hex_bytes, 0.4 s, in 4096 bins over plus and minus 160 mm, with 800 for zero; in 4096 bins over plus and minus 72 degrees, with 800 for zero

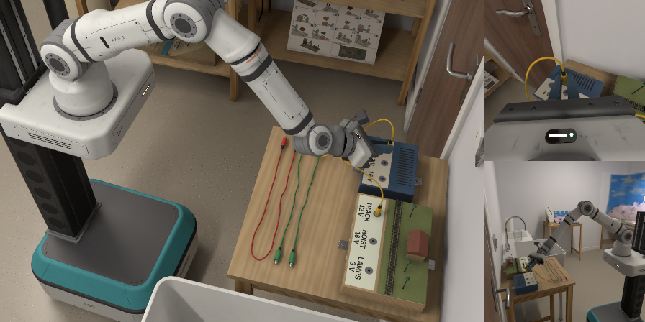R 342 1060 881, 85 44 28, 31 0 -95, 10. Base. Camera 1175, 0 79 62, 100 0 0

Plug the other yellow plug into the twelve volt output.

7948008377F9804813FFB800800800
